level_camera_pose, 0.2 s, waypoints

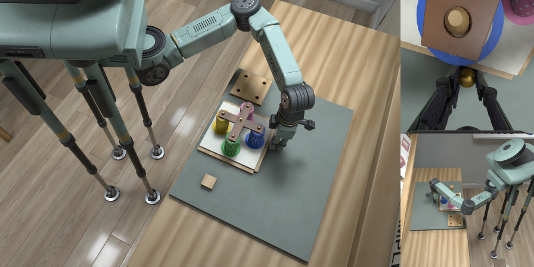R 258 913 469, 0 100 0, 16 1 99, 26. Base. Camera 1819, 0 88 48, 100 0 0
R564728367500600500516501599026 B500500500

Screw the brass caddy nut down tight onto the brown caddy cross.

R563719367500600500511501599020
